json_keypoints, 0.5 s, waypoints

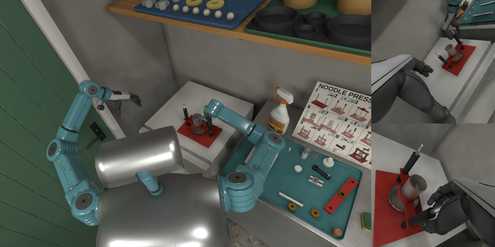R 561 -194 96, -1 0 -100, 100 9 -1, 34, tips 15 22 125, 24 71 125, 6 71 125. L 552 198 271, 0 0 -100, -50 86 0, 96, tips 15 12 123, 21 -106 124, 4 -106 125. Base. Camera -199 -162 986, 65 8 -76, -5 -99 -15
{"right": {"points": [562.3, -193.6, 216.3, 534.5, -196.3, 96.5, 588.4, -191.5, 96.2], "thumb": [14.8, 22.1, 124.6], "index": [24.1, 71.3, 125.2], "middle": [6.0, 71.0, 125.1]}, "left": {"points": [552.2, 198.3, 391.1, 522.9, 247.9, 270.9, 581.2, 147.6, 271.3], "thumb": [15.2, 12.0, 123.1], "index": [21.2, -105.7, 124.2], "middle": [4.1, -106.2, 125.3]}, "base": [0.0, 0.0, 0.000]}

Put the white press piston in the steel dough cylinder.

{"right": {"points": [557.4, -203.5, 279.7, 529.9, -206.1, 159.9, 583.3, -201.4, 159.6], "thumb": [15.0, 22.1, 124.6], "index": [24.0, 70.6, 125.2], "middle": [5.9, 70.7, 125.1]}, "left": {"points": [552.2, 198.2, 391.4, 523.0, 247.8, 271.2, 581.3, 147.6, 271.6]}, "base": [-0.2, 0.0, 0.000]}
